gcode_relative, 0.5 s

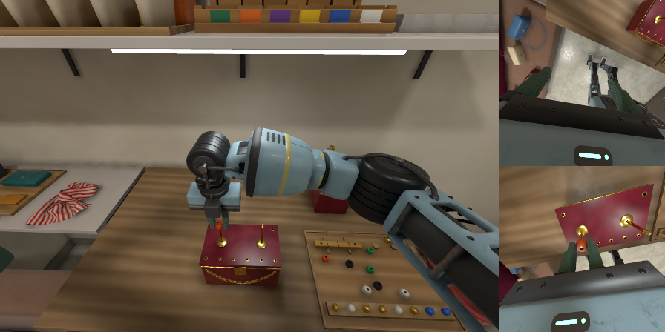R 469 28 992, 0 1 -100, -15 -99 -1, 21. L 289 301 1205, 0 0 -100, 0 -100 0, 110. Base. Head -7 37. Camera 153 -10 1409, 79 -10 -60, -12 -99 0

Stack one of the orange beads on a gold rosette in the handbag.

T1 G91 G1 X-0.3 Y-0.8 Z-49.8 A0.0 B0.0 C0.0 S0.4
